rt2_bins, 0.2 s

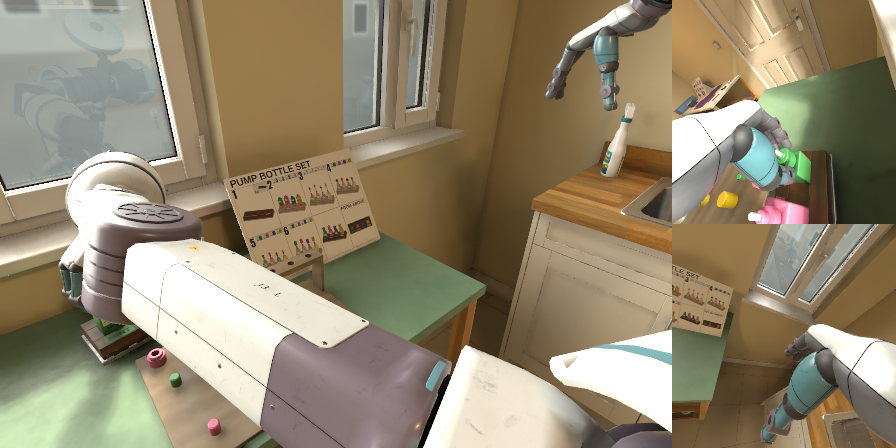R 706 -281 1320, 0 0 -100, 100 0 0, 119, tips 21 -14 152, 30 130 154, 6 130 155. L 760 725 971, -5 1 -100, 90 -44 -5, 29, tips 21 -33 153, 33 -82 154, 9 -82 155. Base. Camera 36 400 1455, 86 -21 -46, -24 -97 -2

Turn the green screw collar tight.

0 128 128 128 128 128 128 0 128 128 128 128 128 128 128 128 128 128 128 128 128 128 124 192 128 130 128 128 130 128 128 125 128 128 128 128
